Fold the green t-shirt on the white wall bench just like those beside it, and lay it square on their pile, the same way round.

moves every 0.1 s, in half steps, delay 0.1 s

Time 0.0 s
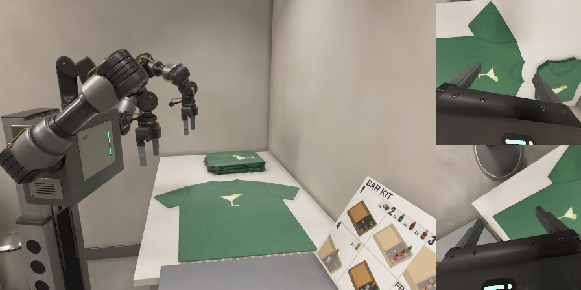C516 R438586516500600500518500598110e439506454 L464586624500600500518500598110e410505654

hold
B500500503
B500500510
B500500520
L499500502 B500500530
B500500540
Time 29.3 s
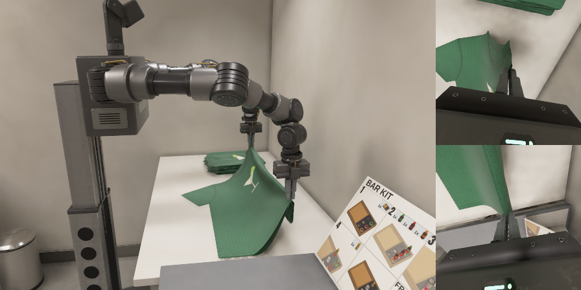C516 R561612489504600500599496511004e508513463 L544611645504600501599496511005e488512660

R515454500502500479500 L515454500502500477500
R515446502503500476500 L515448502503500474500
R518446503503500474500 L516446504503500474500
R520446503503500474500 L518446503501500475500
R519446501503500474500 L520446503501500475500e475468530
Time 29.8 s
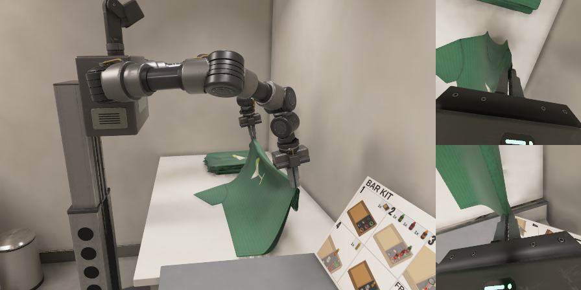C516 R565599489525597503596475511004e504505452 L548599645525597503596475510005e482505671

R519446501503500474500 L518448503503500474500
R519446501503500474500 L517446501503500474500
R517446501503500474500 L517444501503500474500
R517444501503500474500 L518446503503500474500
R517444501503500474500 L518446503503500474500
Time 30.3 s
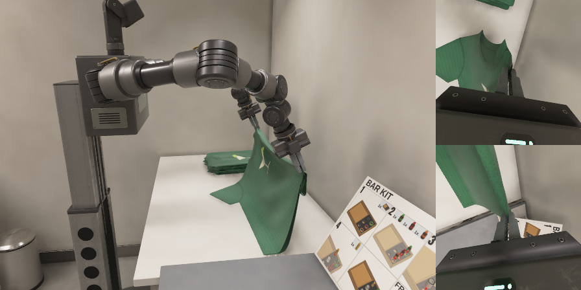C516 R570585489546589505588453510004e499499444 L553585646546589505588454510005e476498677

R517444501503500474500 L518446503503500474500
R517444501503500474500 L518444503503500474500
R517444501503500474500 L518442503502500472500e480480516
R517446501503500474500 L515446502503500474500e480484516
R515448502502500477500 L513448502503500476500e482490516
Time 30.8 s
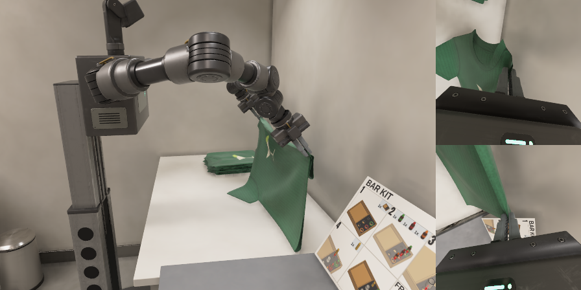C516 R575571490565576507575435508004e494496437 L557571647565576507575435508005e470494682

R513456500503500480500 L513456500502500479500e485492513
R511462501501500483500 L511464503501500483500e488494510
R508476500500500487500 L507476502501500489500
R506484500502500491500 L504484501500500492500
R502492499 L502492499
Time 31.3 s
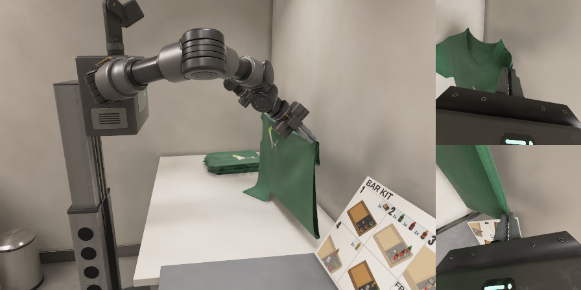C516 R578562490576565508565424507004e492495435 L560562647575565508565424507004e467493684

L500498500501500498500
hold
hold
hold
hold
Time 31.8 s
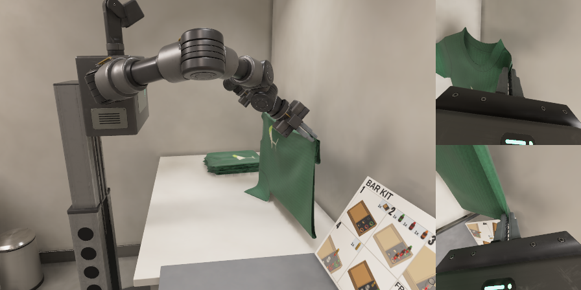C516 R578561490576564509564423507004e492495434 L560561647576564508564423507004e467493684

hold
hold
hold
hold
hold
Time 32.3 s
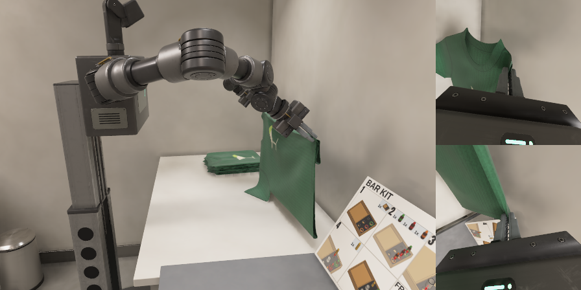C516 R578561490576564509564423507004e492495434 L560561647576564508564423507004e467493684

hold
hold
hold
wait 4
R502494499 L502494501
R508488500 L507488502501500502500
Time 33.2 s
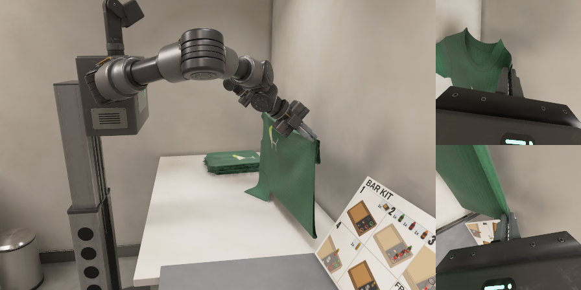C516 R578561490576564509564423507004e492495434 L560561647576564508564423507004e467493684

R515478502499500502500 L515478502
R521470502499500504500 L521470502499500502500
R528462502499500504500e507470523 L528462502499500504500
R530458504499502504500 L530456504499498504500
R530456504499502504500 L532454503499498504500
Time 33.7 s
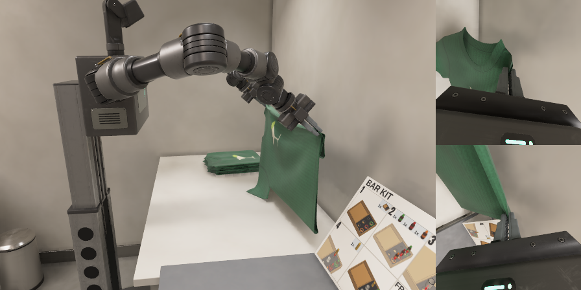C516 R582555491575566509566425507004e493491438 L565556648575566508566425507004e469490682

R532454503500500506500 L532456503500500506500
R532456503500500506500 L532456503
R532454503499500504500 L532454503499500504500
R532456503499500504500 L532456503499500504500
R532456503499500504500 L533454505500498506500e518472461
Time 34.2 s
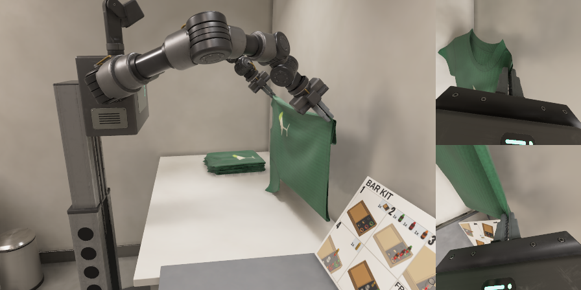C516 R592543492571570508570429507004e496484447 L574543648571570507570429508004e473484674

R532454503499500504500 L532454503e517472460
R532456503497500505500 L532456503501500504500
R528460502499502504500 L528460502499500504500
R524466503499502504500 L524464503499500504500
R517474501 L518474503
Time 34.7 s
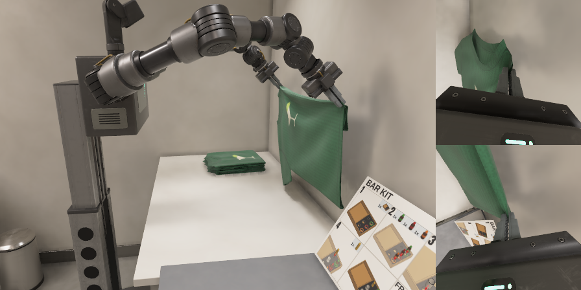C516 R600533493568573507573432507004e499480458 L582532649567573507573432508004e478479664

R511482501 L511484501
R504492499500500500500 L504492501
hold
R499498498 L498498501501500502500
L498500501
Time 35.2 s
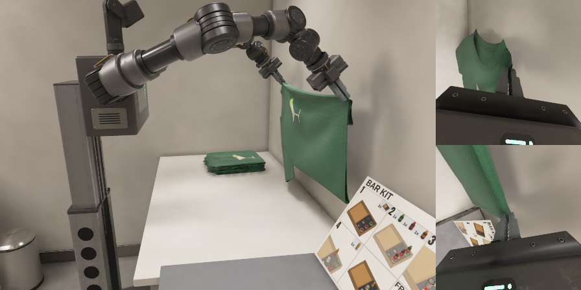C516 R602529493567574507574433508004e500479461 L585529650567574507573432508004e479478662

hold
hold
hold
hold
hold
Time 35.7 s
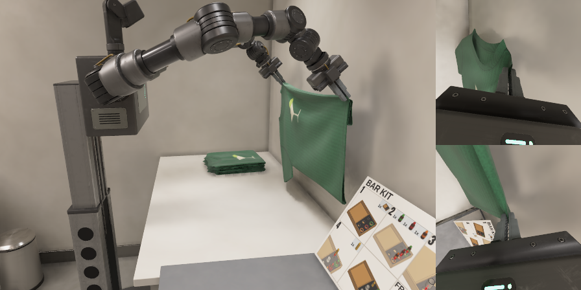C516 R602529493567574507574433508004e500479461 L585530650566574507574433508004e479478661

hold
hold
hold
hold
hold
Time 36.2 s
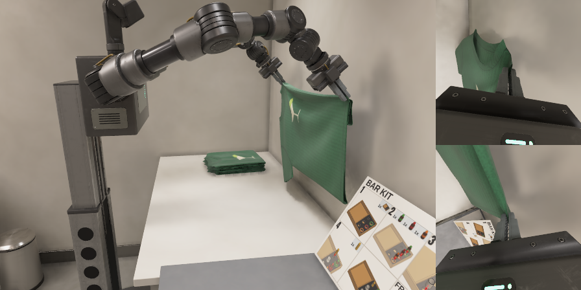C516 R602529493567574507574433508004e500479461 L585530650566574507574433508004e479478661

hold
hold
hold
hold
hold
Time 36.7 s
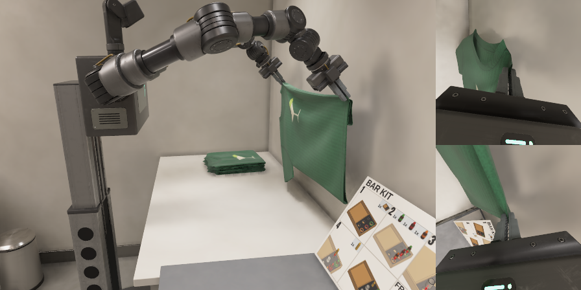C516 R602529493567574507574433508004e500479461 L585530650566574507574433508004e479478661

hold
hold
R498504499501500502500 L498504501
R496510499 L496510499501500502500
R494520500499500504500 L494520500499500504500
R491528498499500504500 L491528498499500504500
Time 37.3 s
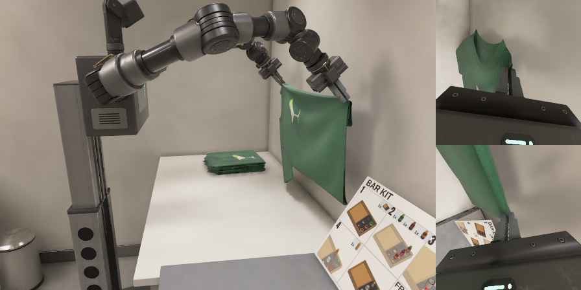C516 R601532493566575507575434508004e500480461 L584532650565575507575434508004e479479662

R487538498498500507500 L487536500500500506500
R482544497498500509500 L483544499498500509500
R476550497499500511500 L476550497499500511500
R470552496499500511500 L468552497499500511500
R462554497499500511500 L462552497499500511500
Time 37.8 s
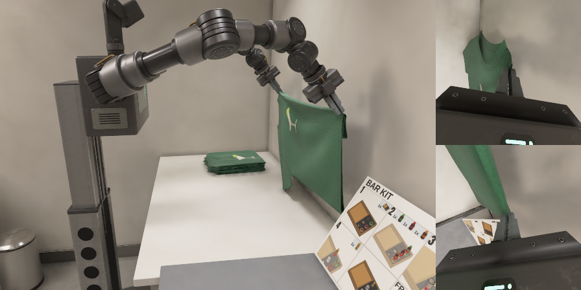C516 R596544492559580507580440509004e501484459 L579544649560580507580440508004e480483664

R455550496499500511500 L455550496499500511500e491506519
R448548494499500511500 L446550495500500513500e490508522
R444548493500500513500 L442548494498500513500e488508524
R441548492500500513500 L440548495498500513500
R440546495498500513500 L442546494500500513500
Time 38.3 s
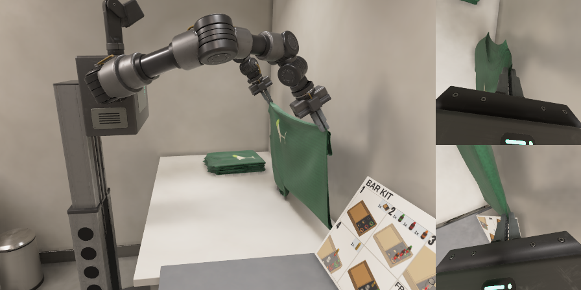C516 R585555491552585506585448509004e500486453 L567555648552585506585448509004e477485669

R440546493498500513500 L440546495500500513500
R440544493500500513500 L438546495498500513500
R440546493500500513500 L440546495498500513500
R442546494499500511500 L442546494500500513500
R444548495499500511500 L444546493499500511500
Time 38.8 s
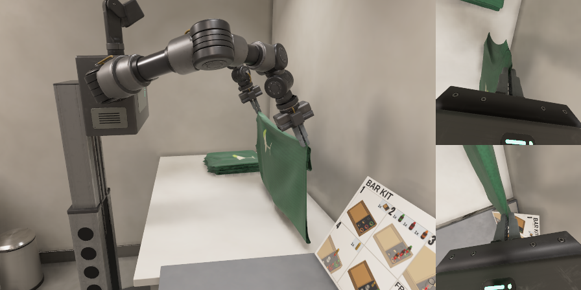C516 R568569489542591505590458510004e497491444 L551569646542591505590458510004e474490676

R446548493499500511500 L446546495499500511500
R448546494499500511500 L446548495499500511500e493512512
R448546494498500509500 L446548495499500511500
R446548493498500509500 L446546495499500511500
R446548493499500511500 L446546495498500509500
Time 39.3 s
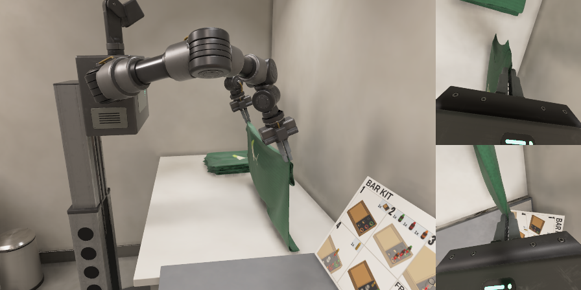C516 R554581488534594504593465510004e496496439 L537581644534594504593466510004e472494680

R448546494499500511500e497514490 L446546495498500509500
R449546496498500509500e498514492 L449546496499500511500
R453540497498500509500 L453542497
R459536495500500508500 L460536497500500508500
R467528495500500506500 L467528495
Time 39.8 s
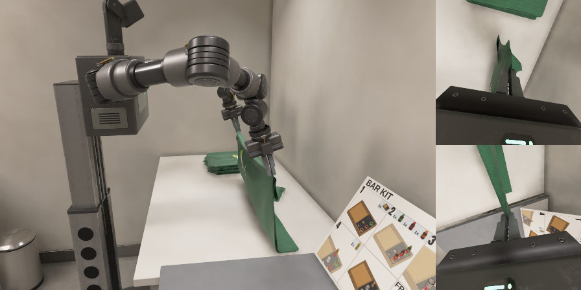C516 R542592487527596503596473510004e495500437 L525592643527596503596473510004e470500683

R476522495499500504500 L474522497500500506500
R482514497 L483514499
R487510500 L487510500
R494506500501500502500
hold
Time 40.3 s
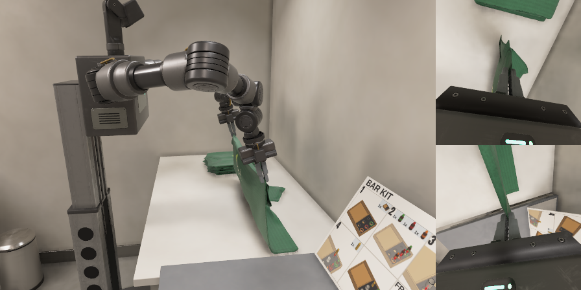C516 R538596486525597503596475510004e495502436 L520596643525597503596475510004e470502684

hold
hold
hold
hold
hold
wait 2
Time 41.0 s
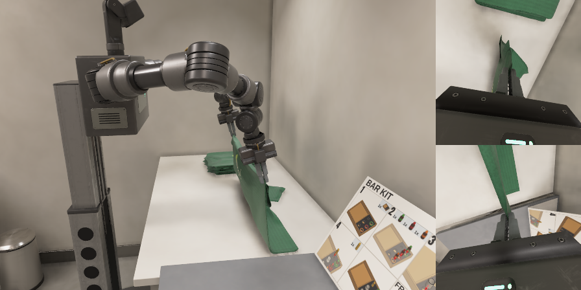C516 R538596486524597503596476510004e495502436 L521596643525597503596475511004e470502684

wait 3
L498500501499500502500
hold
R498500501
R496502499 L496504499
R491506498 L491506498
R487510498 L487510500
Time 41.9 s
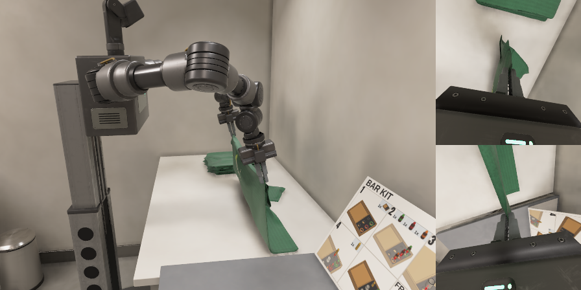C516 R537597486524597503596476510004e494503435 L520597643524597502597476511004e470502684

R483514499499500502500 L483514499
R479518498 L477518498501500502500e499504502
R472522498 L472522498
R465528496501500502500 L468526497501500502500
R461532495 L461532495499500504500
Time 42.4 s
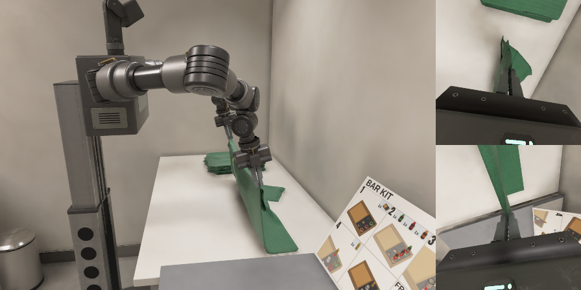C516 R532601485523597502597477510004e494506434 L515601642523597503597477511004e469505685

R458536493499500502500 L457536496
R455538494499500504500 L455538496
R455540496 L453540497499500504500
R453540497 L453540495
R453542495499500502500e497524497 L453542495499500504500
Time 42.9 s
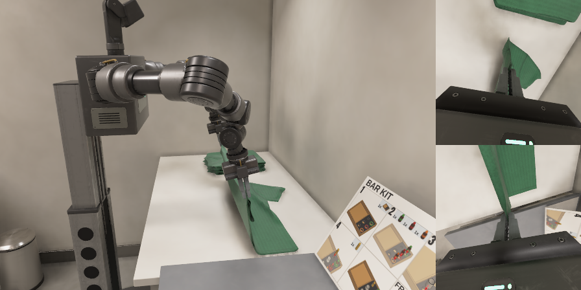C516 R521611484521598502597479511004e493513431 L504611641520598502597480511004e468512687

R452542493499500504500e499522496 L453542495
R455542494 L453542495501500504500
R455542494501500502500 L453542495
R455540494 L455540494e488544510
R455542494 L455542496
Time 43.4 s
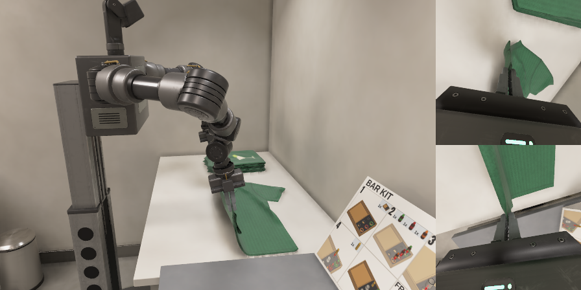C516 R509622483518598502598482511004e491520430 L492622639518598502598482511004e466521688

R455542496501500498500 L457542496499500498500
R457542496501500496500e481548485 L457542496499500496500
R457544496501500496500e474558481 L457544496500500494500
R459544495501500496500e477550484 L457542496
R459544495501500496500e478544488 L457542494501500496500
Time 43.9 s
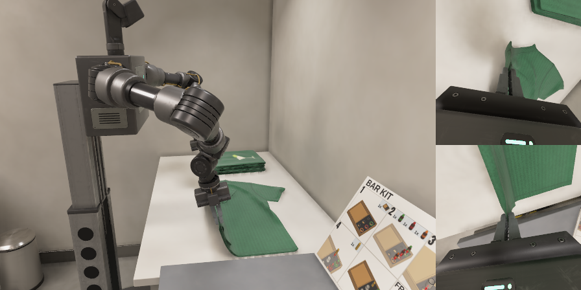C516 R498633482521598502597479511004e487532427 L481633638521598503597479511004e462532690

R458544493501500496500e476542488 L457544496501500496500
R457542496501500496500 L457544496501500496500
R455542496500500494500 L457542496498500494500e453552516
R455540496500500494500 L457540496498500494500e441554519
R455540494501500496500 L453540497501500496500
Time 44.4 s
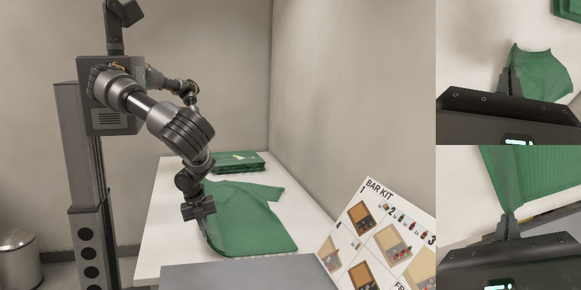C516 R487645480525597503596475510004e480543424 L470645637525597503596475511004e453545692

R455538494501500496500 L453538495500502494500
R455538494502500493500 L455536494500500494500
R453536495502500493500 L455536494500500494500
R453532497502500493500 L455532494498500494500
R456528498 L455528494498500494500e434538511
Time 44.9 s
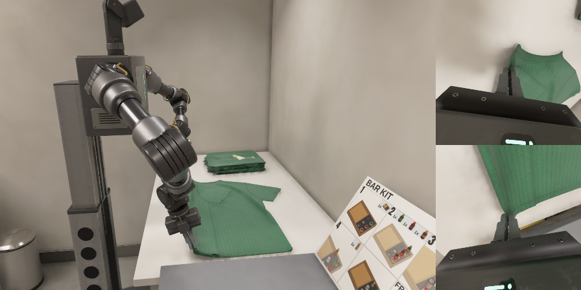C516 R475655479530595503595470510004e469553419 L458655636529596504595470511004e440556695

R459522495501500496500 L459522495500500494500e437538506
R465518496 L464518498
R470514496e486518502 L472512498
R475510501e513512515 L478510496
R481508499e530506523 L482508497e473516500
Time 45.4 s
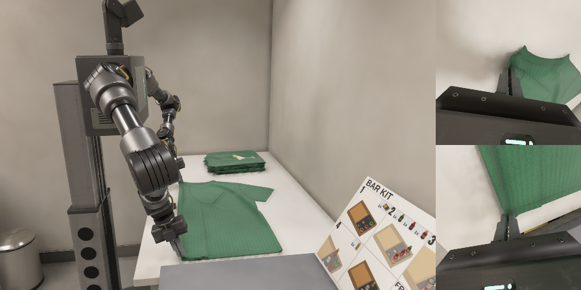C516 R465660478532595503594468510004e464559419 L448660635532595504594468511004e430563695

R487504500e532502524 L487506498e471514500
R491502498e522502519 L490502501e477508500
Re512502511
L498500499
hold
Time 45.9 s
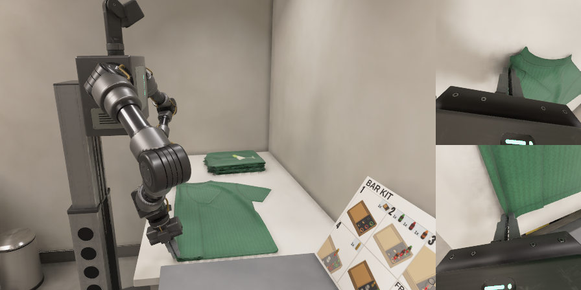C516 R463660478532595503594468510004e469559422 L445661635532595504594467511004e425565695

R500500500
R500500500500500500518 L500500500500500500518
R498500501
hold
L500500500
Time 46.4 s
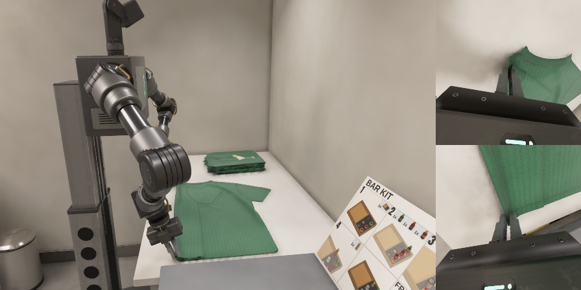C516 R463661478532595504594468510022e468559422 L445661634532595504594467511019e426565695

R500500500500500500518 L500500500500500500518
R498498501e508498506 L500496500
R498492501e515496510 L496492501
R498488501 L496488501
R498488499 L498486501499500502500
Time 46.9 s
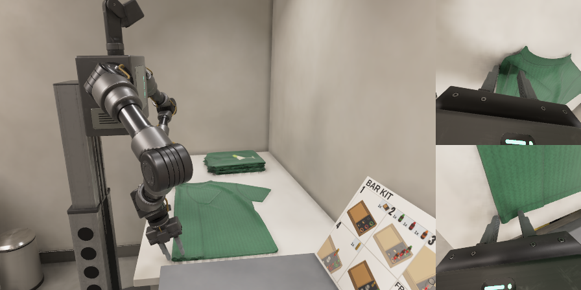C516 R463660478532595504594468510040e470559423 L445660634532595504594467511040e425565695

R498482499499500504500e496482487 L499478498500500506500
R498476501500500506500e497474484 L498470499498500509500
R500470500500500508500e501468483 L499460496498500509500
R498464501499500511500e508464485 L498456499497500511500
R500460500499500511500e519460494 L508454498500500513500
